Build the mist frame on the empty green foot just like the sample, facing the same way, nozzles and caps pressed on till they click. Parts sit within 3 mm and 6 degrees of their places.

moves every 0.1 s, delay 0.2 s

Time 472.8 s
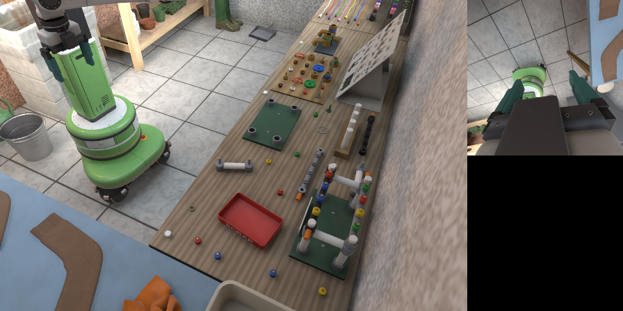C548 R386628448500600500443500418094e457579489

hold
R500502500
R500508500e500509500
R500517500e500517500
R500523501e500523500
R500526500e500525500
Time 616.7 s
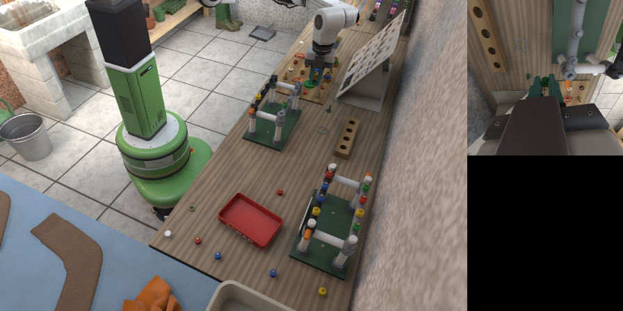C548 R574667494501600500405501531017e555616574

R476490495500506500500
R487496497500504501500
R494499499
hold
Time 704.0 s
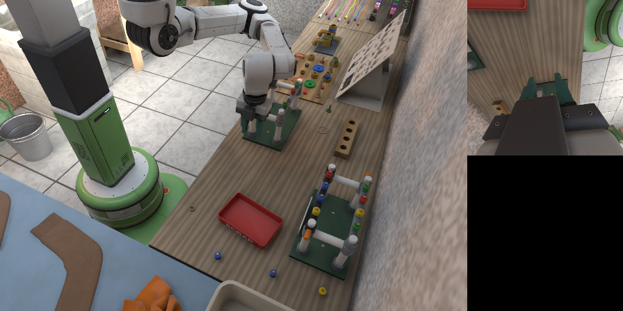C548 R515672426500600501410500544039e515615511

R485516450
R485516450
R486515451
R485515451
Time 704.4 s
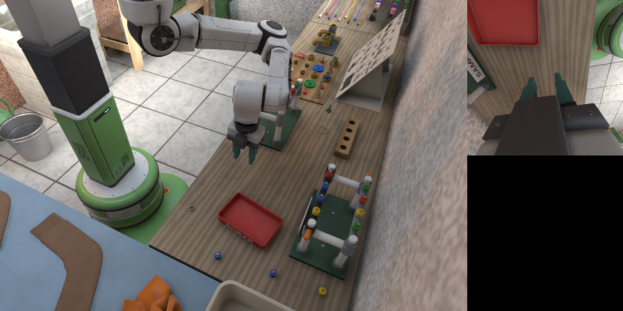C548 R509679405500600500410500543039e529623488

R485515451
R485515451
R486515451e500509446
R486515450
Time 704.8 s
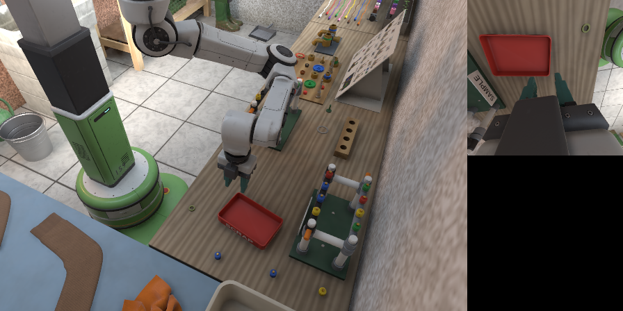C548 R503686384500600501410500543039e534630463

R485515450
R485515451
R486515453
R487514457e488503458
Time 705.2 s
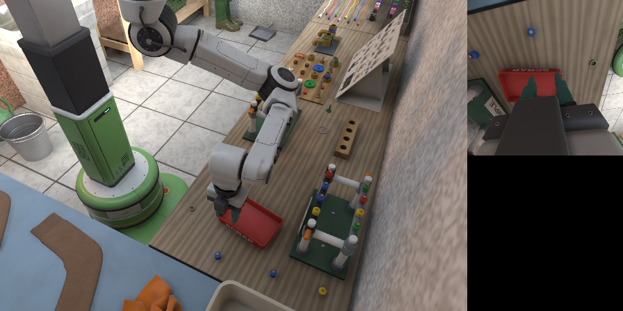C548 R497692363500600501410500544039e533634439

R490510465
R494506477
R497503488
hold
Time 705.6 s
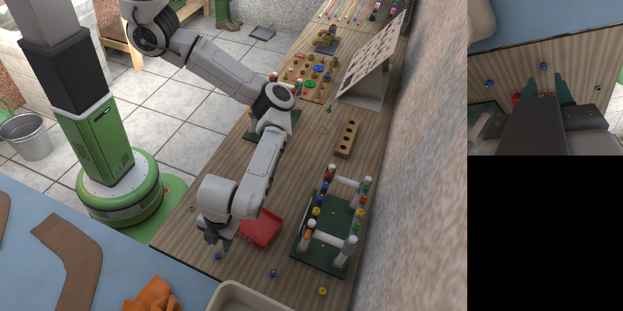C548 R492698346500600501410500544039e528636421

R500500499
hold
hold
hold
hold
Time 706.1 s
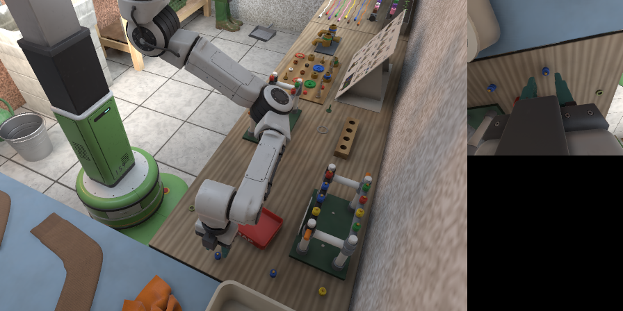C548 R491698344500600500410500544039e527637419

hold
R499505500
R499512500
R499519500
R499521500
R499519501
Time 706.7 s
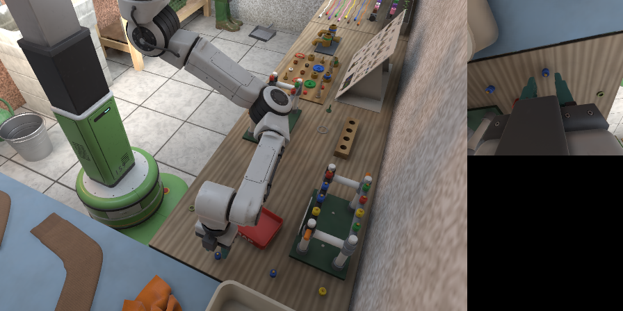C548 R491701344500600500410500543039e526638419

R500514500
R500507500
R499503500
hold
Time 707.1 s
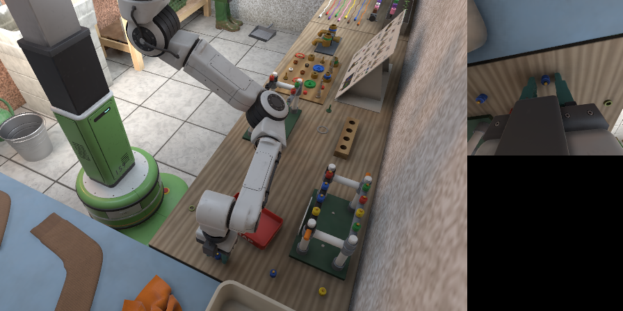C548 R491709344500600500410500544039e524642419

R500500500
hold
hold
R500500500500500500461
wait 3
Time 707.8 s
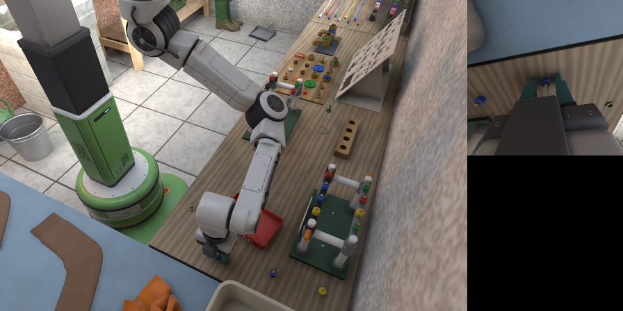C548 R491710344500600500410500544039e524642419

hold
hold
hold
hold
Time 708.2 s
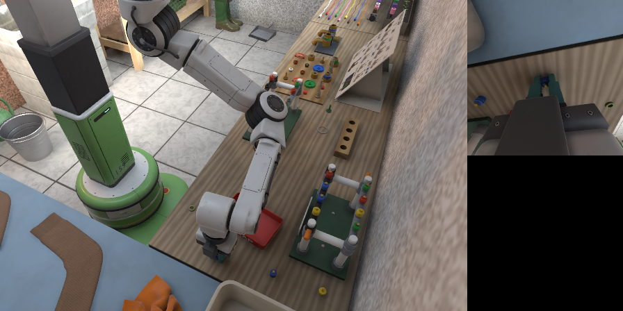C548 R491710344500600500410500544017e524642419

R500496500
R500489501
R502482508
R506476520e513488518
R509474534e517487531
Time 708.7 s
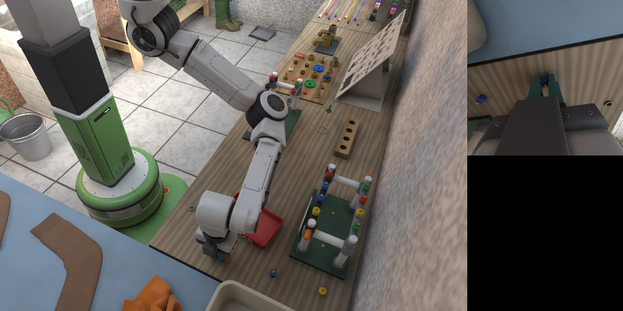C548 R491708344500600500410500544017e524642419

R512477545e517490543
R513481550e514493550
R514482552e511491552
R514482553e508490554
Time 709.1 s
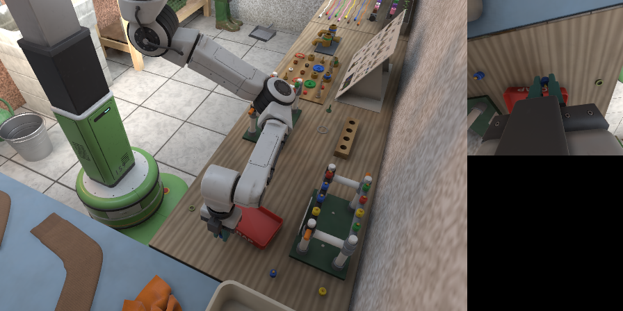C548 R494698357500600499410501543017e530637432

R514482553e505488555
R514482552e502486557
R515482552e498484558
R514482552e494483559
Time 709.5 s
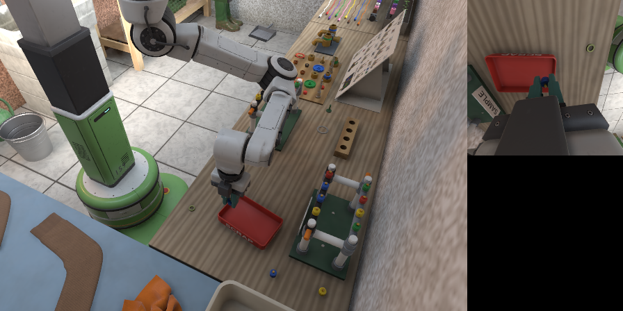C548 R500690379500600499410500543017e534633455

R514482552
R514481552
R514481552
R514482551
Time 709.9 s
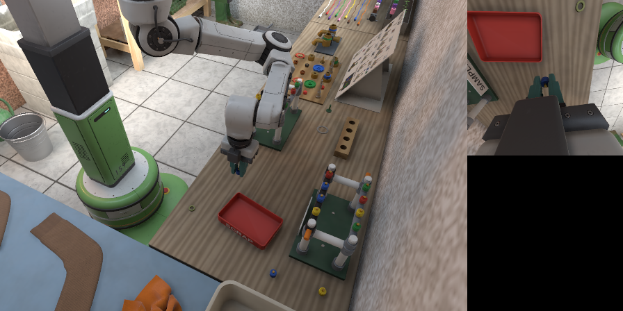C548 R506682402500600500410500544017e531626480

R514482551
R514482552500500500500
R514482552e456475553
R514482551e453483545
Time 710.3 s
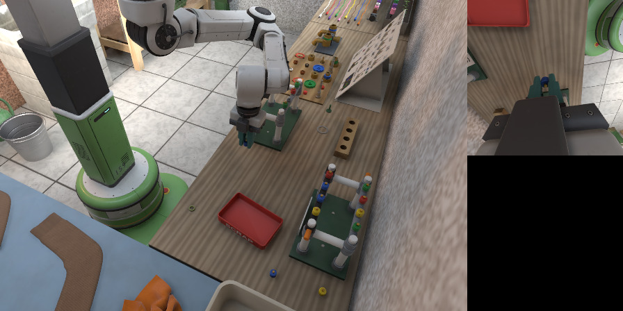C548 R512675424500600500410500544017e519617506

R515482551e450488541
R515482552
R514481552
R514482551
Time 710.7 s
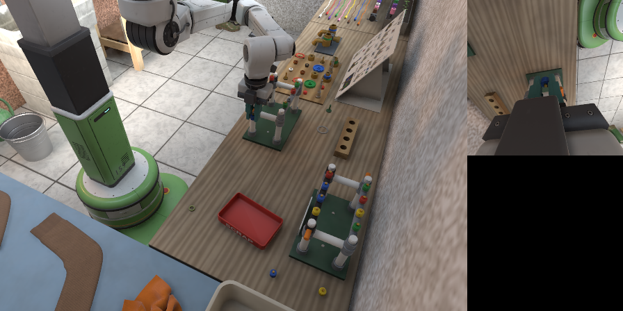C548 R518667446500600499410500544017e499610526

R514482551
R514486549
R513492546e467492511
R509500534e478496506
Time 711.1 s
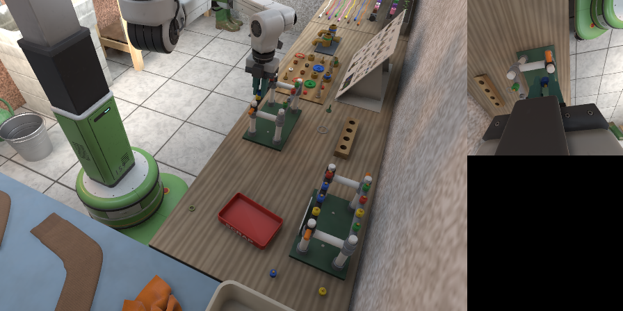C548 R524659468500600500410500544017e479603537

R504508518e488503503
R502510505e498504500
R501506500
hold
